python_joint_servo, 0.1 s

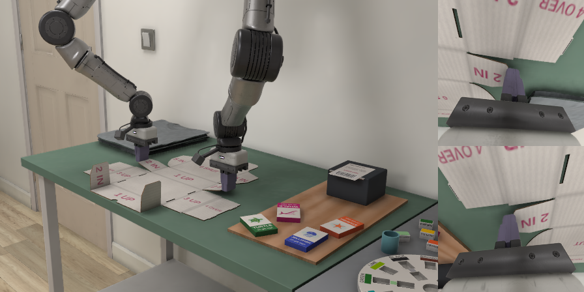R joints -34 25 -44 96 -11 -57 54, 6 -165 828, 0 -1 -100, -2 100 -1, 0. L joints -43 20 -27 97 -8 -52 39, -1 207 828, 0 2 -100, -2 100 2, 0. Torso joints 652. Base. Camera -997 -1097 1339, 69 67 -28, 70 -72 1
right.servo_j([-0.595, 0.432, -0.771, 1.677, -0.184, -0.987, 0.938])
right.gripper.move(0.000)
left.servo_j([-0.751, 0.348, -0.478, 1.693, -0.133, -0.900, 0.680])
left.gripper.move(0.000)
torso.move(0.652)
base.move(0.000, 0.000, 0.000)

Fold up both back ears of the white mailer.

right.servo_j([-0.603, 0.443, -0.789, 1.738, -0.176, -1.024, 0.945])
left.servo_j([-0.770, 0.352, -0.489, 1.751, -0.137, -0.928, 0.687])
left.gripper.move(0.005)
